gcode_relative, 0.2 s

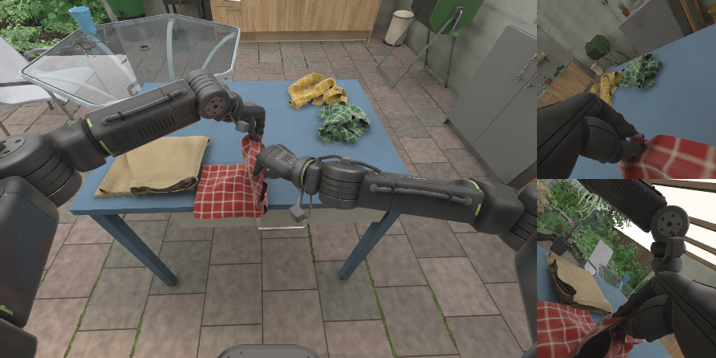R 486 22 944, 37 43 -82, 53 63 57, 0, tips 10 34 105, 20 41 105, 1 42 107, -10 39 102, -23 40 92. L 620 32 942, 9 -8 -99, -76 64 -12, 0, tips 14 -32 106, 20 -44 106, 3 -41 106, -11 -38 102, -23 -40 92. Base. Head 0 50. Camera 131 0 1344, 64 0 -77, 0 -100 0

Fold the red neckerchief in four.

T1 G91 G1 X-1.1 Y21.3 Z-3.5 A-2.8 B2.4 C3.1 S0.0
T2 G91 G1 X-0.4 Y19.0 Z-5.2 A-0.7 B-0.3 C-0.3 S0.0
